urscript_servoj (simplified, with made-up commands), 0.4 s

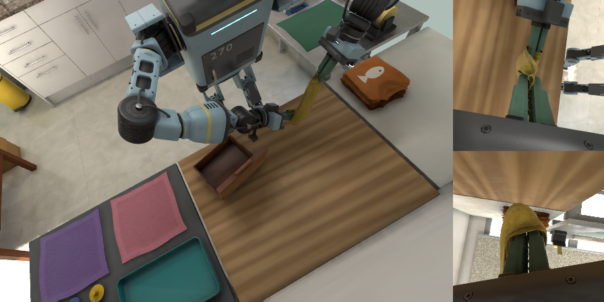R joints 120 31 -125 116 66 0 174, 416 37 104, 7 86 -51, -93 -12 -34, 4. L joints 128 48 -94 111 -60 69 -35, 438 117 257, -5 -50 -87, -100 10 0, 4. Torso joints 449. Base. Camera 816 -292 817, -49 8 -87, 48 86 -19
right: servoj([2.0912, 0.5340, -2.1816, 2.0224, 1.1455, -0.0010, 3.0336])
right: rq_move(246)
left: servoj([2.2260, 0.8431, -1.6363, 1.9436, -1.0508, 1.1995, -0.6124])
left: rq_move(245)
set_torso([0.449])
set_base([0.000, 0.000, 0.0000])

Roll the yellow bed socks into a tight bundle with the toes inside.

right: servoj([2.0949, 0.5324, -2.1903, 2.0223, 1.4211, 0.0097, 3.0344])
right: rq_move(254)
left: servoj([2.2156, 0.8428, -1.6397, 1.9476, -1.0610, 1.1899, -0.6141])
left: rq_move(251)
